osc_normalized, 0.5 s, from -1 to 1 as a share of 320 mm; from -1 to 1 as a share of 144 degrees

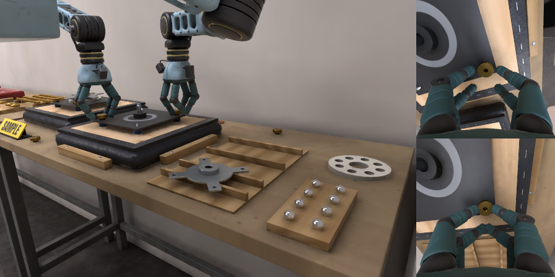R 426 -113 85, 0 0 -100, 99 -11 0, 17, tips 18 -17 130, 19 16 131, -19 5 126, -19 -5 126. L 289 68 84, -1 0 -100, -95 31 1, 34, tips 19 25 131, 19 -25 131, -19 -24 131, -19 24 131. Base. Camera -182 -669 255, 76 58 -30, 60 -80 -3

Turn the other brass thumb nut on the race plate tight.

[-0.028, 0.012, 0.001, -0.003, 0.001, -0.200, 0.95, 0.000, 0.000, 0.000, 0.000, 0.000, 0.000, 0.000, 0.000, 0.000, 0.000, 0.000, 0.000, 0.000, 0.001, 0.000, 0.000, 0.000, 0.000, 0.40, 0.000, 0.000, 0.000, 0.000, 0.000, 0.000, 0.000, 0.000, 0.000, 0.000, 0.000, 0.000, 0.000, 0.000, 0.000]
